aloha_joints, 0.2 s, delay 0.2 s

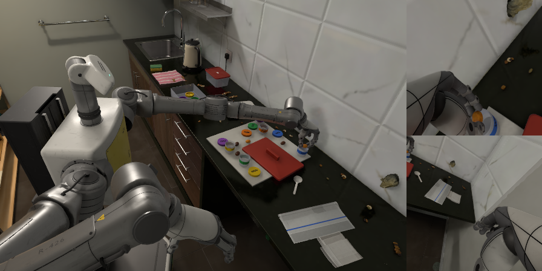R joints 76 122 -49 124 -73 70 -150, 402 -381 315, 0 0 -100, 100 0 0, 104, tips 9 -10 133, 25 112 135, 6 113 135, -11 113 131. L joints 76 28 -50 35 52 -60 27, 920 280 72, 0 0 -100, -100 -9 0, 18, tips 16 -34 134, 26 -67 136, 7 -68 135, -11 -45 64. Torso joints 600. Base. Camera 390 -676 855, 3 79 -61, 100 0 4
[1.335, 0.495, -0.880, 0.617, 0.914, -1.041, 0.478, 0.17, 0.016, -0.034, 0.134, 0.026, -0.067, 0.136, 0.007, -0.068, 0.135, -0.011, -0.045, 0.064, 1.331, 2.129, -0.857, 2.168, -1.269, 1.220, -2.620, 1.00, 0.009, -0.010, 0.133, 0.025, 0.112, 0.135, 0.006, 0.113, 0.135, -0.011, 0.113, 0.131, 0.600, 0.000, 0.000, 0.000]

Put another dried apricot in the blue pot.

[1.328, 0.501, -0.878, 0.634, 0.909, -1.045, 0.486, 0.03, 0.016, -0.040, 0.133, 0.026, -0.064, 0.135, 0.007, -0.065, 0.134, -0.011, -0.045, 0.064, 1.331, 2.129, -0.857, 2.168, -1.269, 1.220, -2.620, 1.00, 0.009, -0.010, 0.133, 0.025, 0.112, 0.135, 0.007, 0.113, 0.135, -0.011, 0.113, 0.131, 0.600, 0.000, 0.000, 0.000]
